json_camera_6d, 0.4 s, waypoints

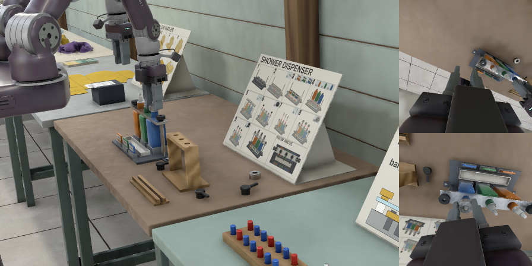R -136 -84 1981, 7 96 28, -66 -16 73, 30. L -253 -239 2187, 8 96 28, 65 17 -74, 28. Base. Camera 615, -7 -96 -28
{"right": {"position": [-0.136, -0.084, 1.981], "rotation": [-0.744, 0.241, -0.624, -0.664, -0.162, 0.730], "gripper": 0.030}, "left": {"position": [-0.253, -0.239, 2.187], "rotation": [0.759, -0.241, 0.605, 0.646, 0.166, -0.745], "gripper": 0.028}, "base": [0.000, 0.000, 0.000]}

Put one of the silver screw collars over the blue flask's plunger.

{"right": {"position": [-0.135, -0.081, 1.983], "rotation": [-0.744, 0.241, -0.624, -0.664, -0.162, 0.730], "gripper": 0.000}, "left": {"position": [-0.253, -0.239, 2.187], "rotation": [0.759, -0.241, 0.605, 0.646, 0.166, -0.745], "gripper": 0.028}, "base": [0.000, 0.000, 0.000]}
